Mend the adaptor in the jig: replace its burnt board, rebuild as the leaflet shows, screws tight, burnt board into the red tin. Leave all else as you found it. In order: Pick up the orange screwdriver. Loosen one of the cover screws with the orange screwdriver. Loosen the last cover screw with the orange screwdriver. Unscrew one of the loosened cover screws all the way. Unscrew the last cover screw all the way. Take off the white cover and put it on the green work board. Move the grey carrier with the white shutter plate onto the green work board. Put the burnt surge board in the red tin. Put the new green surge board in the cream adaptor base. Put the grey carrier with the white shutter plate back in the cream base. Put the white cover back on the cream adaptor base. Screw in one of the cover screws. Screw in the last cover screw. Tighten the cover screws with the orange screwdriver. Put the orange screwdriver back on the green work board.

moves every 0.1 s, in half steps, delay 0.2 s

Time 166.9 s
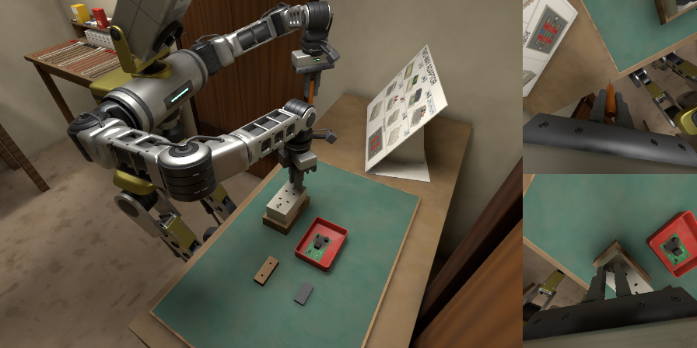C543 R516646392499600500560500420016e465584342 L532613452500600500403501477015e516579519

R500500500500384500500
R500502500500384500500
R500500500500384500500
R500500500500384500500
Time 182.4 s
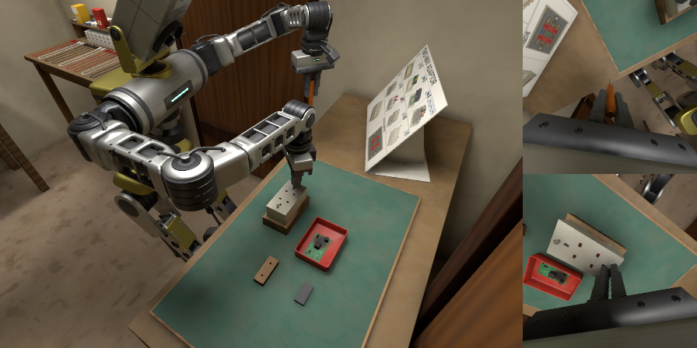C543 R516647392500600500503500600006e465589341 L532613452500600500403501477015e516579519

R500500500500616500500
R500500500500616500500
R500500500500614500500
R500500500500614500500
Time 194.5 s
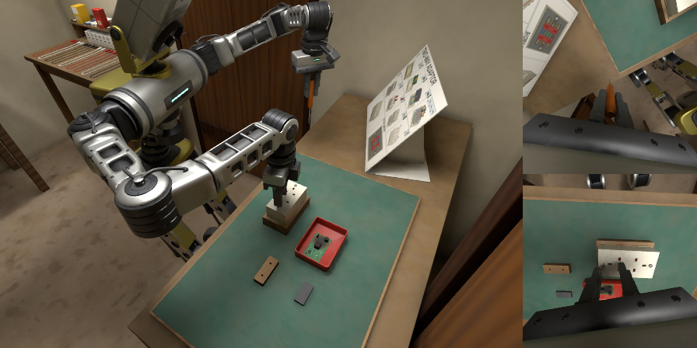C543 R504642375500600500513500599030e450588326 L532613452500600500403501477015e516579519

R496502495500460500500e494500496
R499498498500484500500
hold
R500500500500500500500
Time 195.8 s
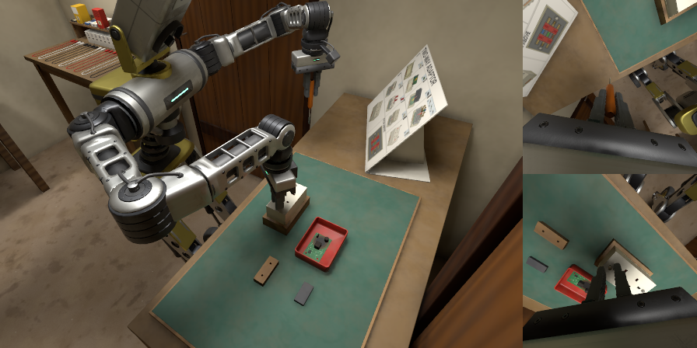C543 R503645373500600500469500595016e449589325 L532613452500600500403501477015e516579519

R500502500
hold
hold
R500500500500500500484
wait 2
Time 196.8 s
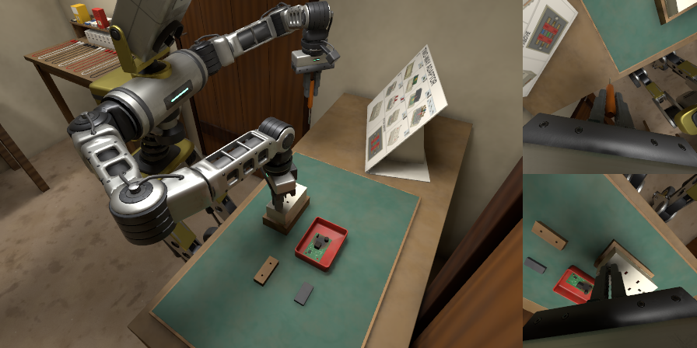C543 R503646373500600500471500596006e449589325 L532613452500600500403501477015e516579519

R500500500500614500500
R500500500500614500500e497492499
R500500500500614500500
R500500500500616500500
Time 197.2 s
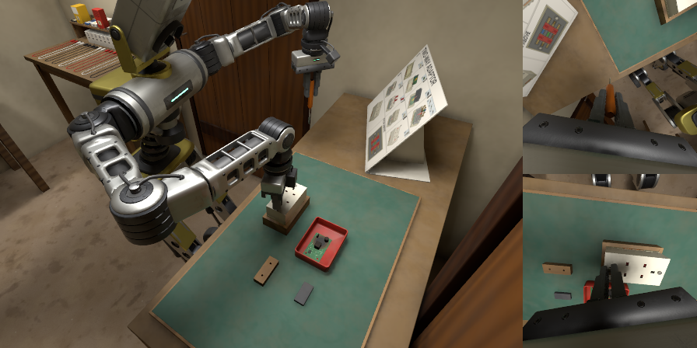C543 R503646373500600500547500588006e449589325 L532613452500600500403501477015e516579519

R500500500500616500500
R500500500500616500500
R500500500500616500500
R500500500500616500500e497488499
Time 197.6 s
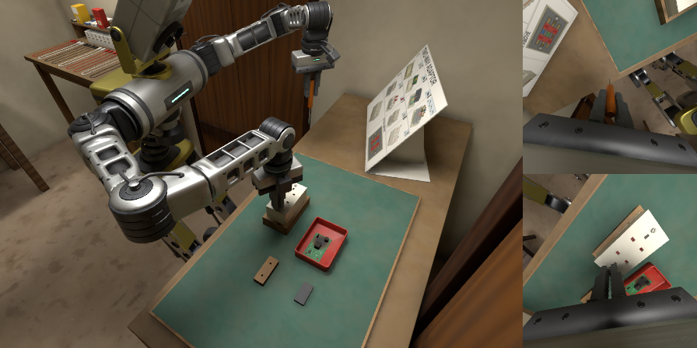C543 R503646373500600500598500519006e449588325 L532613452500600500403501477015e516579519

R500500500500616500500
R500500500500614500500
R500500500500614500500
R500500500500616500500
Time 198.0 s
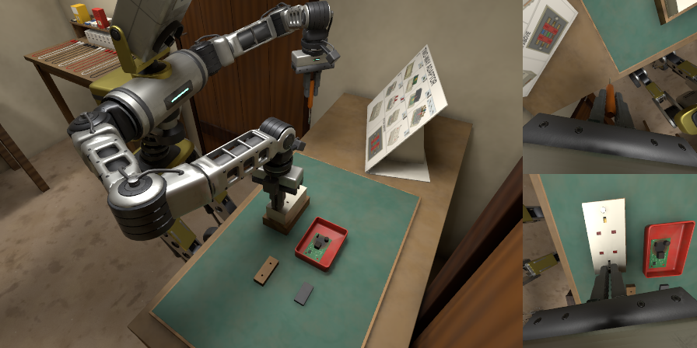C543 R503646373500600500577500436006e449587325 L532613452500600500403501477015e516579519

R500500500500616500500
R500500500500616500500
R500500500500616500500e497492499
R500500500500616500500
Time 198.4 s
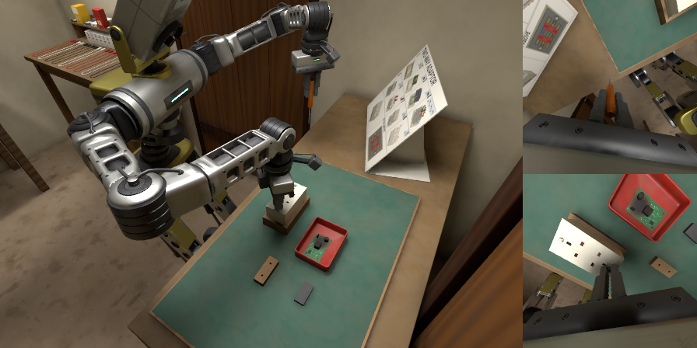C543 R503646373500600500499500400006e449586325 L532613452500600500403501477015e516579519

R500500500500616500500
R500500500500616500500
R500500500500614500500e501486504
R500500500500614500500
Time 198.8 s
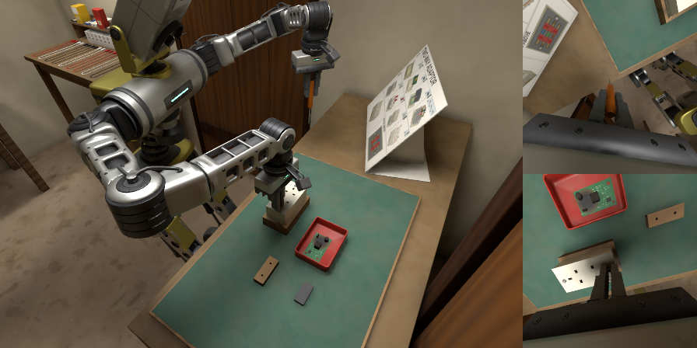C543 R503646373500600500421500438006e449585325 L532613452500600500403501477015e516579519

R500500500500616500500
R500500500500590500500
R500500500500542500500
hold
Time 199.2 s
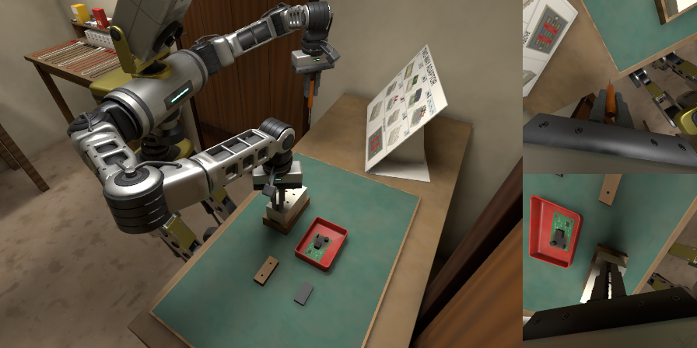C543 R503646373500600500402500519006e449583326 L532613452500600500403501477015e516579519

hold
R500500500500500500510
hold
hold
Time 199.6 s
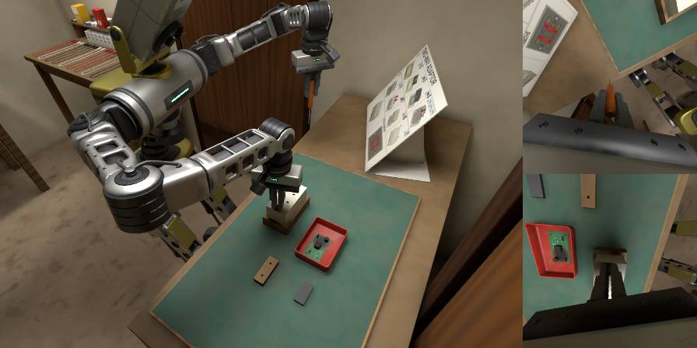C543 R503646373500600500404500529006e449583326 L532613452500600500403501477015e516579519

hold
R500500500500492500500
R500500500500450500500
R500500500500406500500
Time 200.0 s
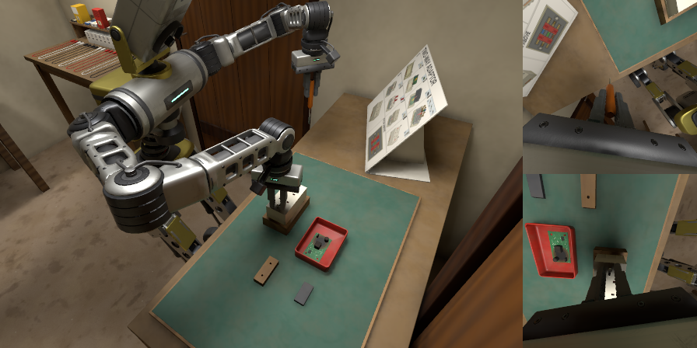C543 R503646373500600500404500528016e449583326 L532613452500600500403501477015e516579519

R500500500500388500500
R500500500500386500500
R500500500500386500500
R500500500500384500500e500500500
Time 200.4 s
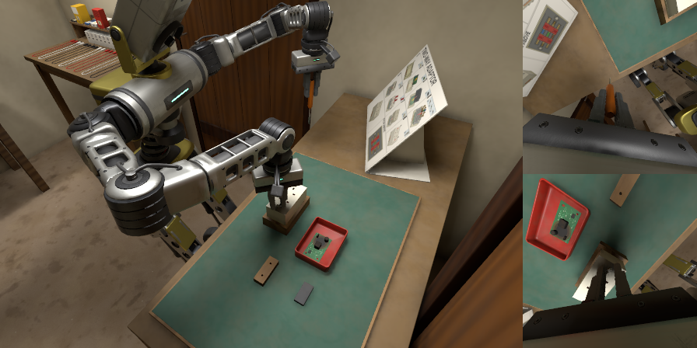C543 R503646373500600500408500460016e449585325 L532613452500600500403501477015e516579519

R500500500500384500500
R500500500500384500500
R500500500500384500500
R500500500500386500500
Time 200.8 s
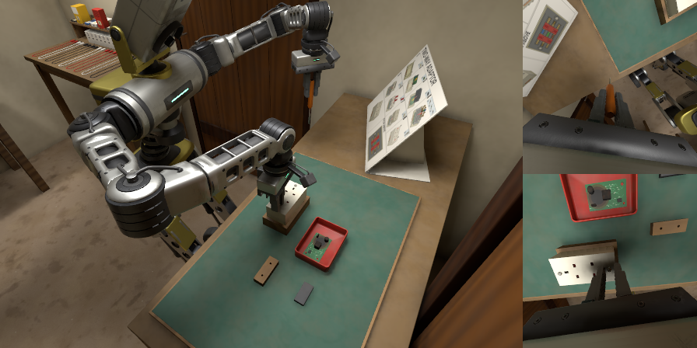C543 R503646373500600500473500404016e449586325 L532613452500600500403501477015e516579519

R500500500500386500500
R500500500500384500500e500498500
R500500500500384500500
R500500500502384499500
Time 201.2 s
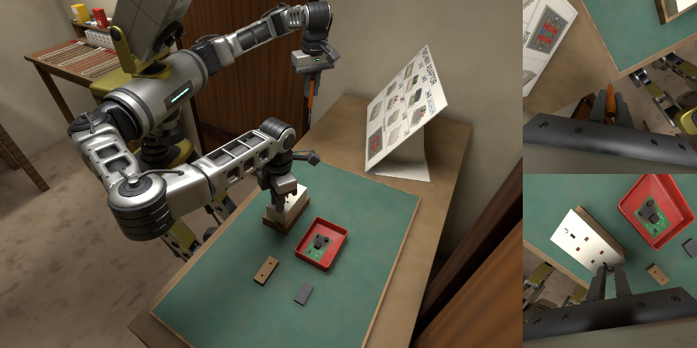C543 R503646373500600500557500418016e449587325 L532613452500600500403501477015e516579519

R500502500502384499500
R500500500500384500500
R500500500500386500500
R500500500500386500500e500498500
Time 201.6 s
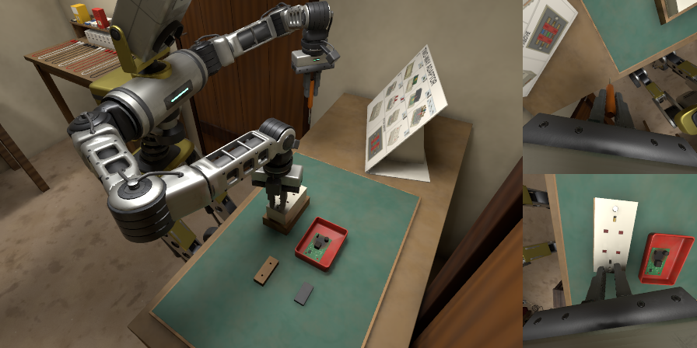C543 R503646373500600500600500493016e449588325 L532613452500600500403501477015e516579519

R500500500500384500500
R501500502500384500500
R500500500500384500500
R500500500500384500500
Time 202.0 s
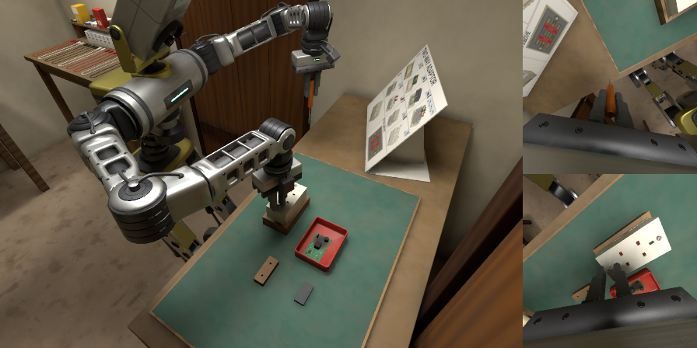C543 R503646373500600500569500573016e449589325 L532613452500600500403501477015e516579519

R500500500500386500500
R500500500500394500500
R500500500500434500500
R500500500500476500500
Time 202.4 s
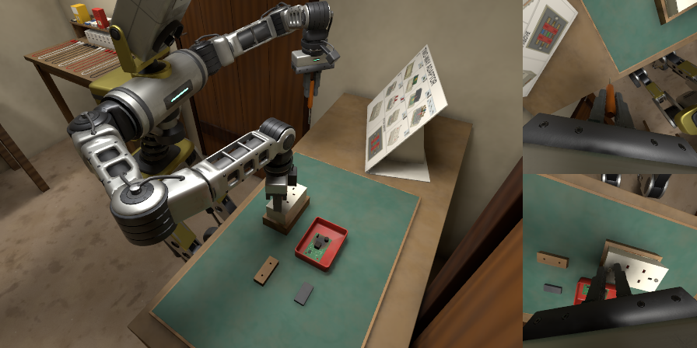C543 R503646373500600500488500599016e449590325 L532613452500600500403501477015e516579519

hold
hold
R500500500500502500484
hold
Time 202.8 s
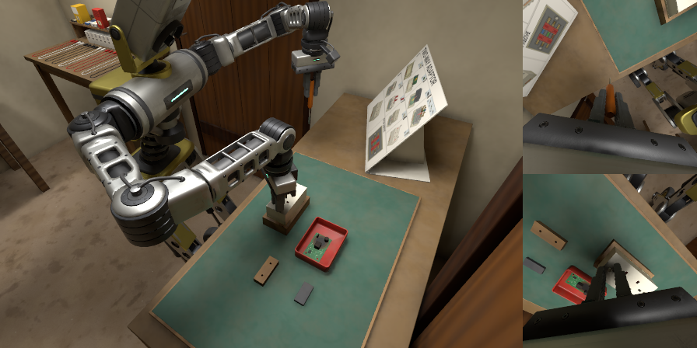C543 R503646373500600500469500595016e449590325 L532613452500600500403501477015e516579519

hold
hold
R500500500500508500500
R500500500500548500500e497490499
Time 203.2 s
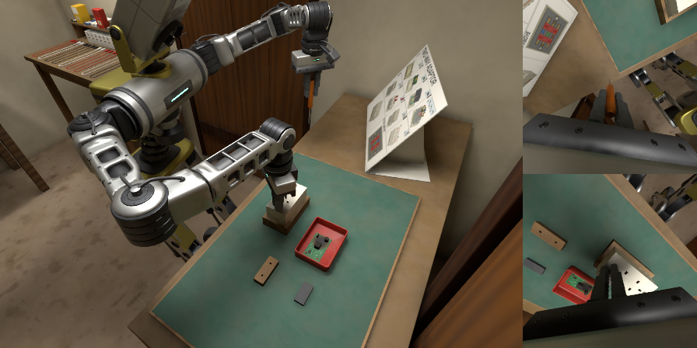C543 R503646373500600500469500595006e449590325 L532613452500600500403501477015e516579519

R500500500500592500500
R500500500500612500500
R500500500500616500500
R500500500500616500500
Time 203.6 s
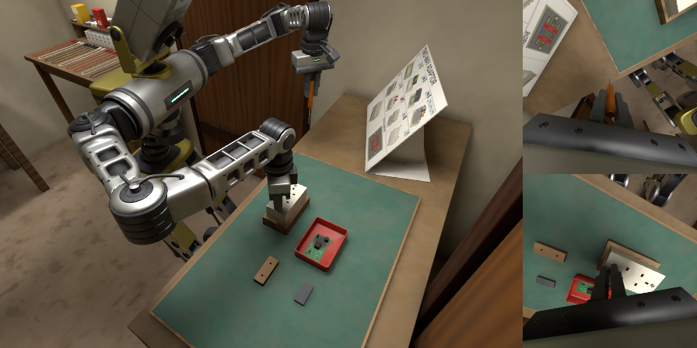C543 R503646373500600500516500599006e449589325 L532613452500600500403501477015e516579519

R500500500500616500500
R500500500500616500500e500494500
R500500500500614500500
R500500500500614500500
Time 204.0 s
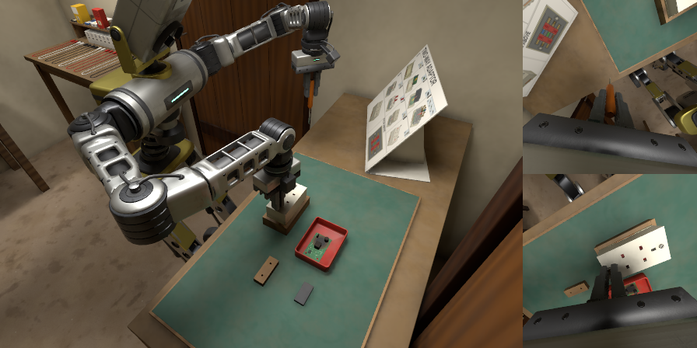C543 R503646373500600500587500549006e449589325 L532613452500600500403501477015e516579519

R500500500500616500500
R500500500500616500500e501490502
R500500500500616500500
R500500500500616500500
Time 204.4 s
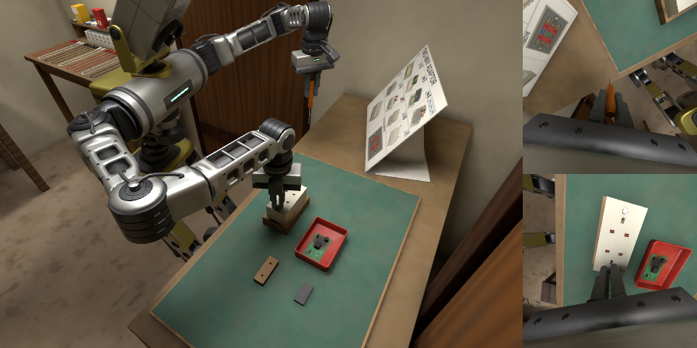C543 R503646373500600500593500464006e449587325 L532613452500600500403501477015e516579519

R500500500500616500500
R500500500500616500500
R500500500500614500500e501490502
R500500500500614500500
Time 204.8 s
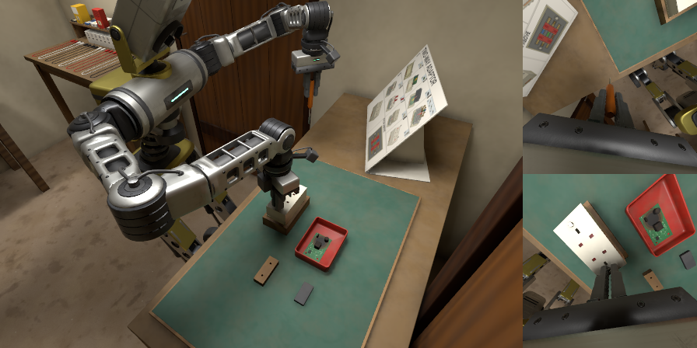C543 R503646373500600500531500405006e449587325 L532613452500600500403501477015e516579519

R500500500500616500500
R500500500500616500500
R500500500500616500500
R500500500500616500500
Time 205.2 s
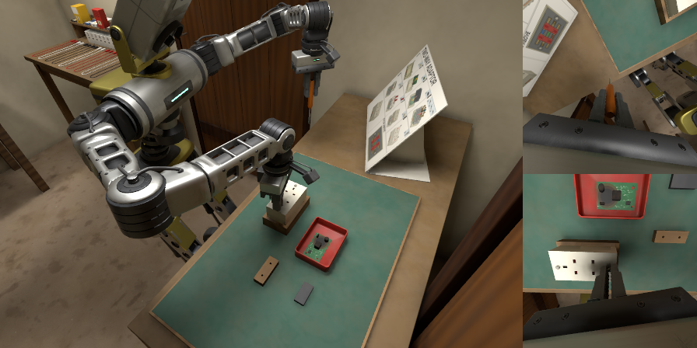C543 R503646373500600500446500416006e449585325 L532613452500600500403501477015e516579519

R500500500500616500500e497492499
R500500500500616500500
R500500500500606500500
R500500500500566500500
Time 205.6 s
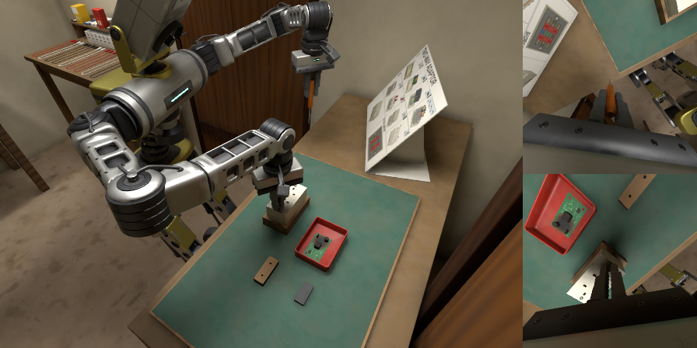C543 R503646373500600500401500489006e449584325 L532613452500600500403501477015e516579519

hold
R500500500500504500500
hold
hold
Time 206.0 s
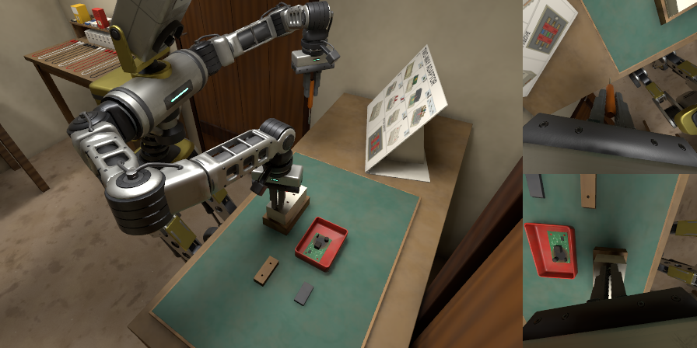C543 R503646373500600500404500529006e449584325 L532613452500600500403501477015e516579519

R500500500500498500510
hold
R500500500500500500500
hold
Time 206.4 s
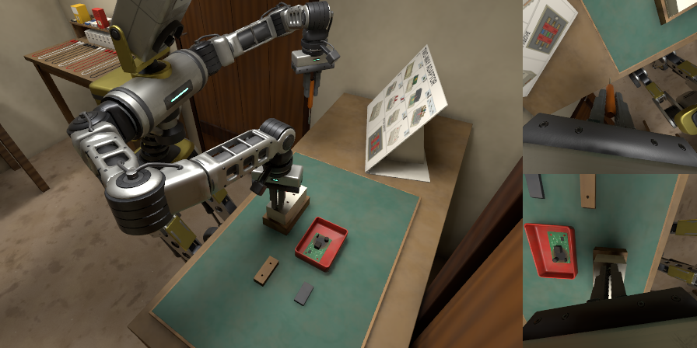C543 R503646373500600500404500529016e449584325 L532613452500600500403501477015e516579519

R500500500500492500500
R500500500500452500500e501494502
R500500500500408500500
R500500500500388500500
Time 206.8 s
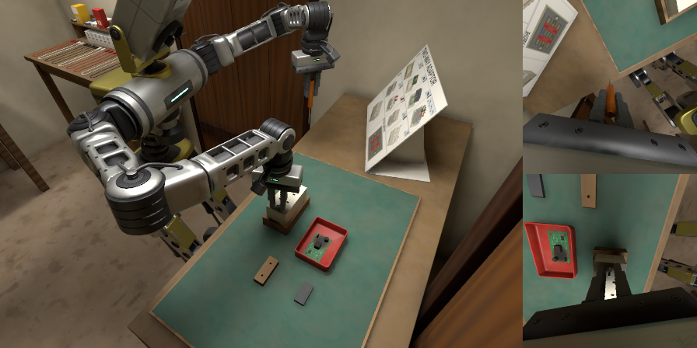C543 R503646373500600500402500522016e449584326 L532613452500600500403501477015e516579519

R500500500500384500500
R500500500500384500500
R500500500500384500500
R500500500500384500500
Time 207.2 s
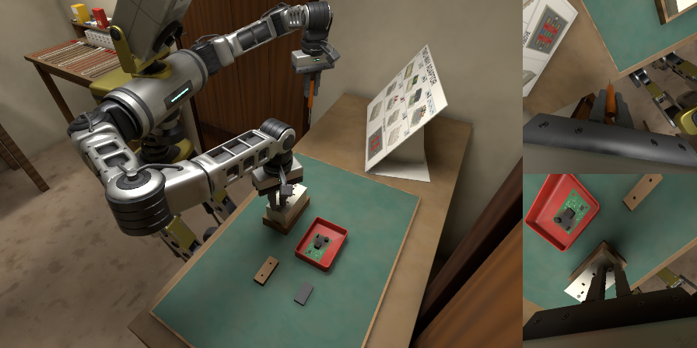C543 R503647373500600500419500441016e449585325 L532613452500600500403501477015e516579519

R500500500500384500500
R500500500500384500500e497502497
R500500500500384500500
R500500500500384500500
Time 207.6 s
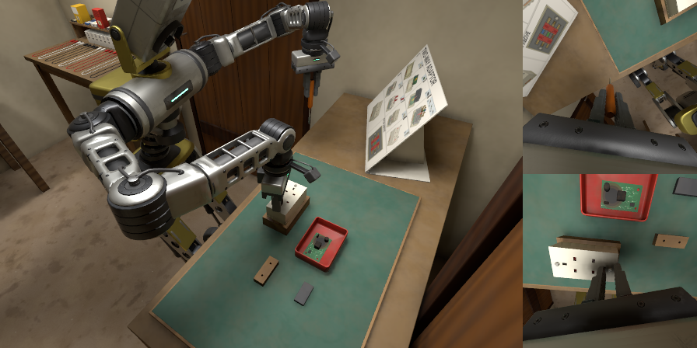C543 R503647373500600500495500400016e449587325 L532613452500600500403501477015e516579519

R500500500500386500500
R500500500500386500500e500502500
R500500500500384500500
R500500500500384500500
